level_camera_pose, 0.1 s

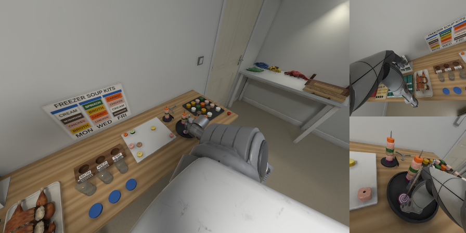R 89 709 609, -29 96 0, -2 0 100, 29, tips 13 18 134, 16 79 135, 7 47 74, -11 44 65. L -422 129 30, 0 100 0, 86 0 -51, 104, tips 9 10 133, 25 -112 135, 6 -113 135, -11 -113 131. Base. Head -59 43. Camera 765, 0 68 73, 100 0 0
R522677402471596500498500600029t500500500i500500500m500500500r500500500 L395532257500600500586500449104t500500500i500500500m500500500r500500500 B500500500 E500500

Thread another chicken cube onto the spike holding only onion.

R522665402471596500498500600028t501502500i500501501m499500505r500499505
